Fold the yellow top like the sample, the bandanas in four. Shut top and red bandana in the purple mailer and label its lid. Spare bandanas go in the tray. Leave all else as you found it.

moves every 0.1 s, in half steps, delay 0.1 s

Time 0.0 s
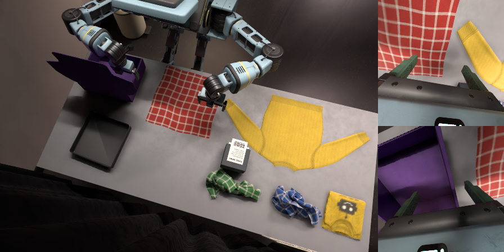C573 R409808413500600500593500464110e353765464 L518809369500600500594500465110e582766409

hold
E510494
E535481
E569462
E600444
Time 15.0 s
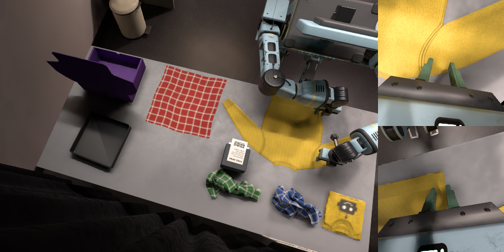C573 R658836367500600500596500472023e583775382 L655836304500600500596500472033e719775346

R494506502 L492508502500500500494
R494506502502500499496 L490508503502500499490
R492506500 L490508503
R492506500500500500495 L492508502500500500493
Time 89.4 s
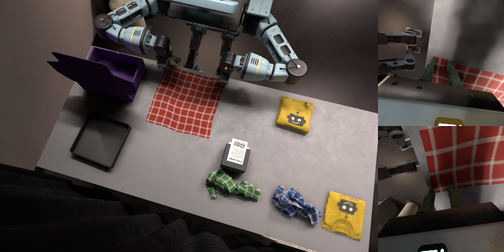C573 R457834437500600500472500404031e385779466 L537834414500600500472500404030e612782399

R500510500 L500510500
R500508500 L500508500
R500506500 L500506500
R500506500 L500506500
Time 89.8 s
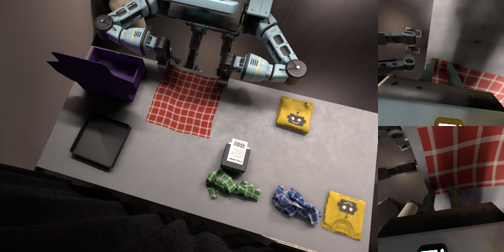C573 R457836437500600500472500404031e385780466 L537836414500600500472500404030e612783399

hold
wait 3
R500504500502500499496 L500504500500500500496
R499504498 L499504498
R498506494500500500495 L498506494502500499496
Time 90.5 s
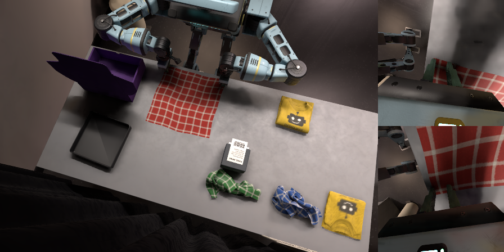C573 R457836437500600500472500404027e385780466 L537837414500600499472499404026e612783399

R498506494 L498504494
R498504494500500500496 L498504494500500500496
R498504492 L498506494
R498506494500500500495 L498506494500500500495
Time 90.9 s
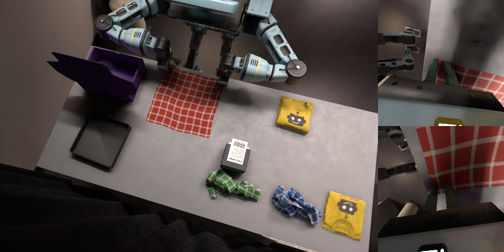C573 R457836436500600500472500404019e385780466 L537837413500600500472500404019e612784399

R498506494 L498504494
R498506494502500499495 L498504494502500499496
R498504494 L498504494
R498506494500500500495 L498506494500500500495
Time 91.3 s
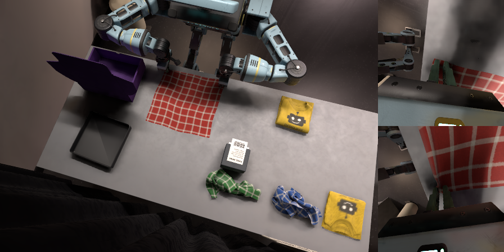C573 R456836435500600500472500404010e385780466 L537836412500600500471500404010e612784399

R498506494500500500495 L498506494500500500495
R499504496 L499504496
R499504496
R499506496
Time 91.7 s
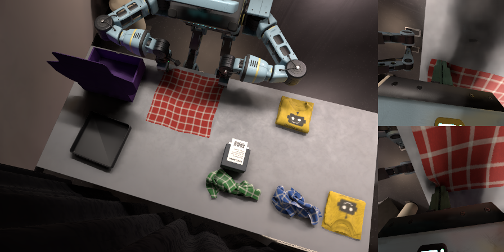C573 R456836435500600500472500404002e385780465 L536836411500600500471500404001e612784399

hold
hold
L499498498
L499492498499500498521
hold
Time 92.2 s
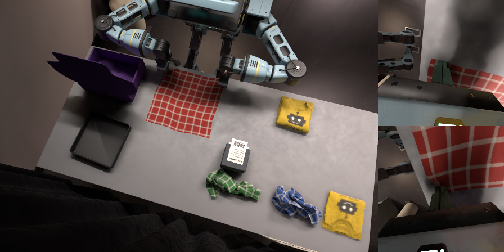C573 R456836434500600500472500404002e385780465 L536836411500600500471500404000e612784399

hold
hold
L500500500500500500514
hold
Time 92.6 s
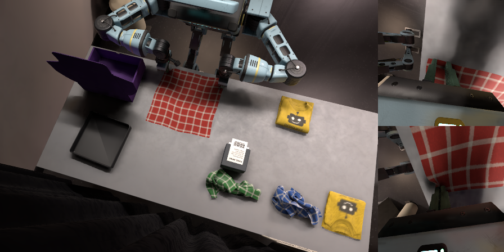C573 R456836434500600500472500404002e386780465 L536835411500600500471500404022e612783399

L499500498
hold
hold
hold
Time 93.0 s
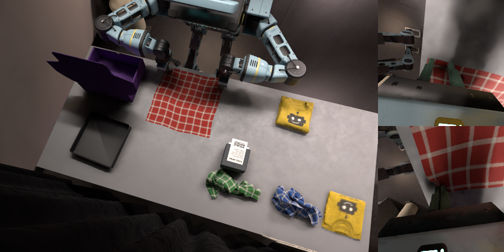C573 R456836434500600500472500404002e386780465 L536835411500600500471500404036e612783399

L500504500
L500508500
L499512498
L498514499
L500514500
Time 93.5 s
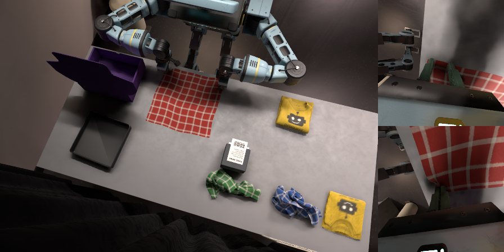C573 R456836434500600500472500404002e386780465 L536837411500600500471500404036e612784399

L500512500
L500508500
L500506500
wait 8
L499506498500500500494
L498506494
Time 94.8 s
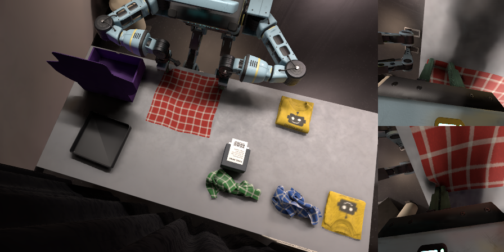C573 R456836434500600500472500404002e386780465 L536837411500600500471500404036e612784399

L498506492502500499496
L498506492
L498506494500500500494
L498506494
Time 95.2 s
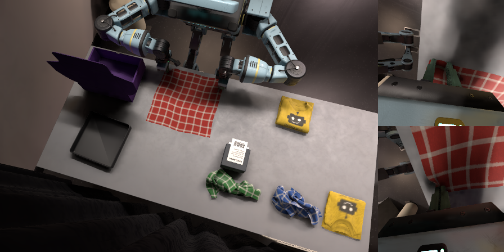C573 R456836434500600500472500404002e386780465 L536836409500600500471500404026e612784399

L498506494500500500495
L498506494
L498506494499500498494
L498506492
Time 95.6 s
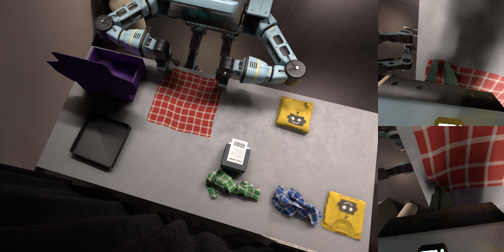C573 R456836434500600500472500404002e386780465 L535837409500600500471500404016e611784399

L500506492500500500495
L500506494500500500495
L501506496
hold
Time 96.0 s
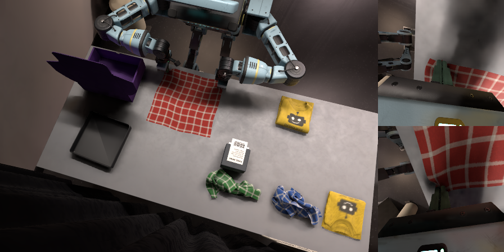C573 R456836434500600500472500404002e386780465 L535837407500600499471499404000e611784399

hold
hold
L502500499
L502492501502500499500
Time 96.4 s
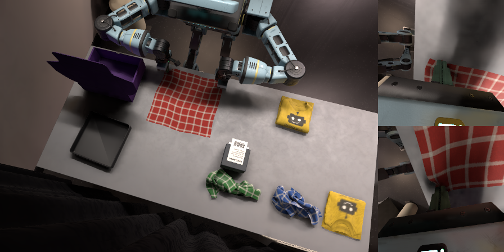C573 R456836434500600500472500404002e386780465 L535836407500600499471500404000e611784399

L501486502
L499486502
L499492502
L500496500
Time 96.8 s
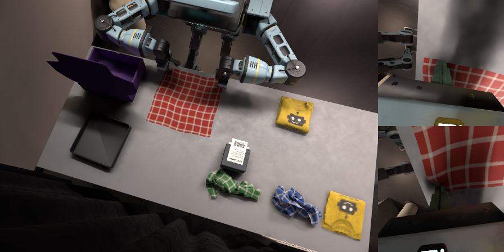C573 R456836434500600500472500404002e386780465 L535834408500600500471500404000e611783399

hold
hold
L498502507500500500522
L494504514500500500540
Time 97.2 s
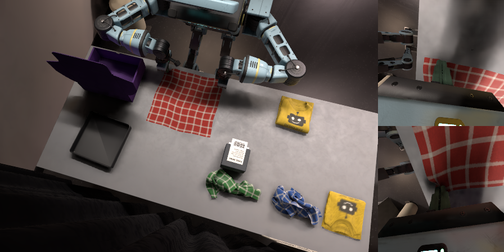C573 R456836434500600500472500404002e386780465 L535834408500600500471500404000e611783399

L493504519500500500540
L495504516500500500528
L497502509
hold
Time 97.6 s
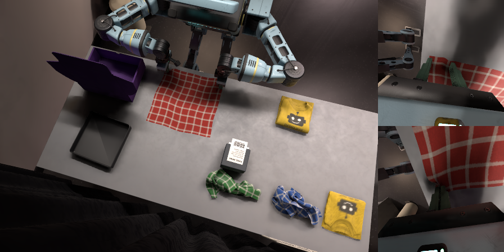C573 R456836434500600500472500404002e386780465 L534834411500600500471500404044e609783398

L498500501
hold
L500502500
L500506500
L500512500
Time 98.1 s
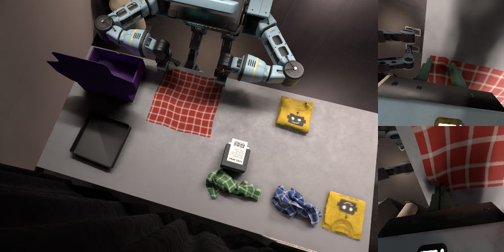C573 R456836434500600500472500404002e386780465 L534835412500600500471500404044e609783398

L499516498
L499516498
L500512500
hold
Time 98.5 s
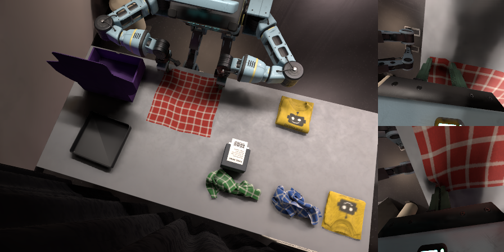C573 R456836434500600500472500404002e386780465 L534837412500600500471500404043e609785398

L500510500
L500508500
L500506500
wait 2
L500506500502500499496
L499506498
L499506496502500499494
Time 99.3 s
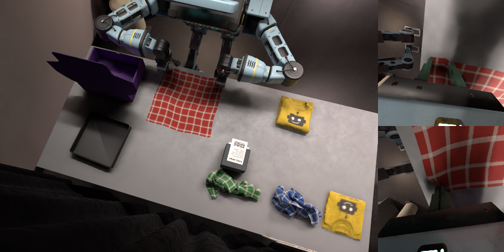C573 R456836434500600500472500404002e386780465 L534837412500600500471500404040e609785398

L498506494
L499506496500500500497
L499506496
L499508496502500499497
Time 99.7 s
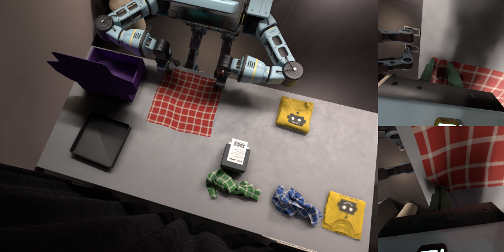C573 R456836434500600500472500404002e386780465 L533837411500600500471500404032e609785398

L499506496
L499506496502500499496
hold
L501506496500500500497
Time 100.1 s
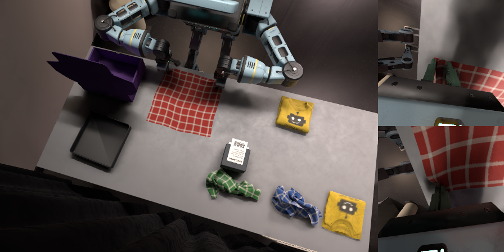C573 R456836434500600500472500404002e386780465 L533836410500600500471500404025e609785398

L500506494
L499506496502500499496
L499506496
L499508496500500500497
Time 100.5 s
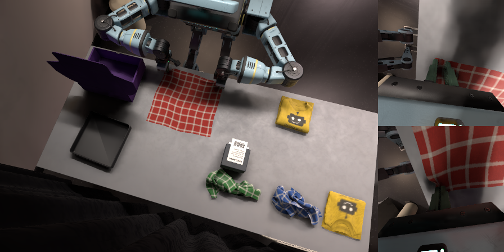C573 R456836434500600500472500404002e386780465 L533837409500600500471500404018e609785398

L499506496
L499506496502500499496
L498506494
L499506496500500500494
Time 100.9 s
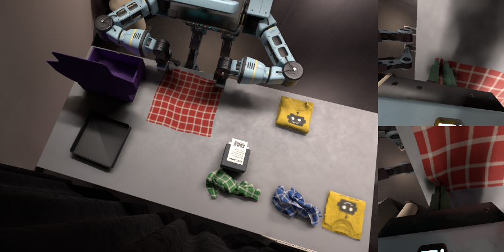C573 R456836434500600500472500404002e386780465 L533836408500600500471500404011e609785398

L499506496500500500494
L499506496
hold
hold
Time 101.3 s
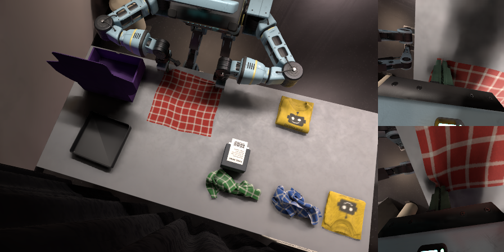C573 R456836434500600500472500404002e386780465 L532837408500600500471500404002e608785397

hold
R501498502 L502500501
R501488504 L504490505
R502472508500502500500 L505474511
R502460512 L507462515
R502452514499500502500 L508454519
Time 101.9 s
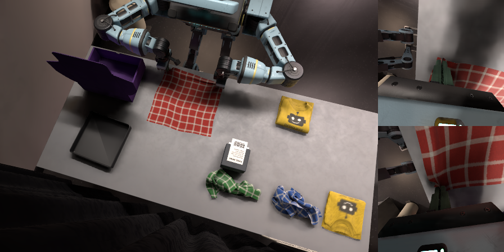C573 R457833435501600500471500404002e385779466 L533834409500600500471500404002e609784398

R503446516 L506448521
R503444518 L507446523
R504444520 L508448525
R503442518e503460503 L509448522499500498500e499484498
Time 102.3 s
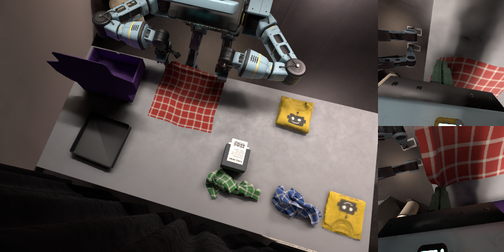C573 R457822439500600499471499404002e385773466 L534823413499600500471500404002e609778398

R505442515 L508448520e501460502
R504442513 L508448519e499456502
R502442512 L507446515e499464502
R502440508e502476501 L503444511e497468503
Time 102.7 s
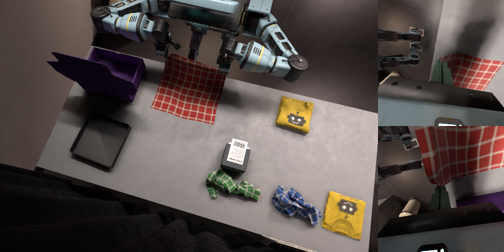C573 R458809442500600499471499404002e386765467 L536812418500600500471500404002e609771398

R502442506e507466504 L503446510e497464503
R500450506e506466506 L504454507
R499454504 L504456505
R501470502 L503470503
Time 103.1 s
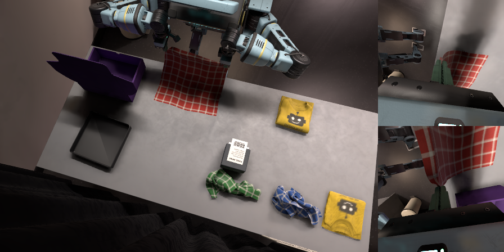C573 R459796444500600499471499404002e387758468 L537800420500600500472500404002e608764399

R500478500 L500478500
R498488501 L500488500
R498496501
hold
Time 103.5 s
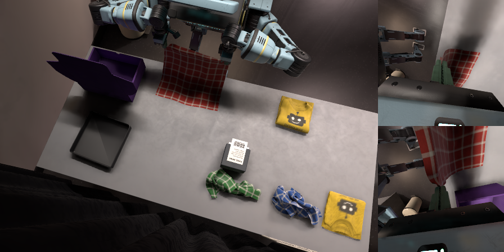C573 R459791444500600500471500404002e388755468 L537795421500600500472500404002e607761399

hold
hold
R499508496502502501500 L499508496502500499500
R497514490 L497516490
R495522485504500501500 L497522484504500499500
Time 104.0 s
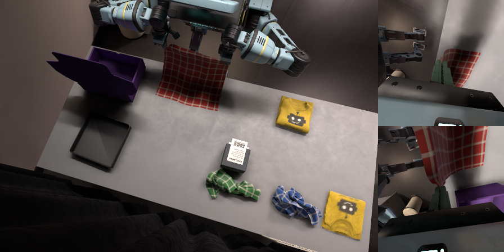C573 R459792444500600500471500404002e388756468 L537796420500600501471501404002e607761399

R494528479504500501500 L496526478506500498500
R492534473506500500500 L492534475507500496500
R491538469506500500500 L491538471507500496500
R490540466507498502500 L490538467510500497500
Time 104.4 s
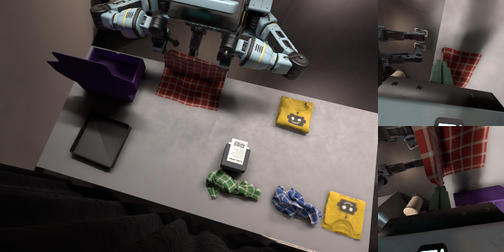C573 R457798439500600505470504405002e388760466 L535802416502600505471506404002e607766398

R490538461509498501500 L490538466510500497500
R490538459509500501500 L489536464510500497500
R488538460509500501500e506516486 L489534464510500497500
R488536460509500501500 L489532464510500497500
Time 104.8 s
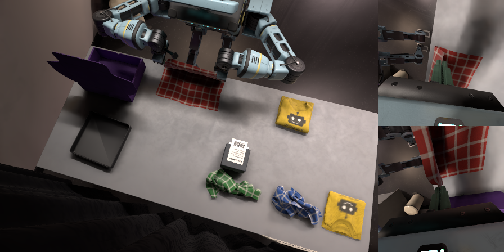C573 R455807430499599511471510405002e389766462 L533810408504599513472514405002e605772397

R488534460509500501500 L489532464510500497500
R488536462509500501500 L489534464510500497500
R488538462507498502500 L490534466510500497500
R488538462506498500500 L490534466510500497500e484512495
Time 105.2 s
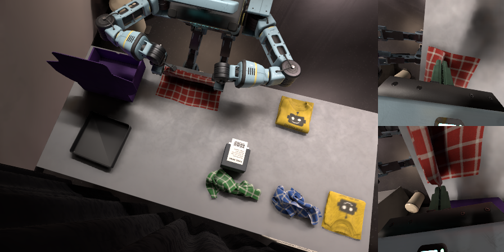C573 R452815422498598518471517406002e392770458 L531817400506598521472522407002e603777395

R488538462508500500500 L490536466510500497500
R489540464508500500500 L490534467508500498500
R490542466506500500500 L490536467508500498500
R490540466506500500500 L491536469510500497500
